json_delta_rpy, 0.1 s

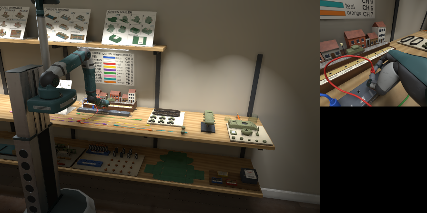R 192 546 57, -33 59 -73, 85 53 4, 1, tips 18 36 106, 18 59 108, 7 45 63. Base. Camera 947 -1372 822, -12 93 -35, 99 15 4

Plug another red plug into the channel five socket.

{"arm": {"position": {"x": 0.0, "y": 0.1, "z": -1.4}, "rotation": {"roll": -0.6, "pitch": -0.3, "yaw": 0.6}, "grip": 0.00}}
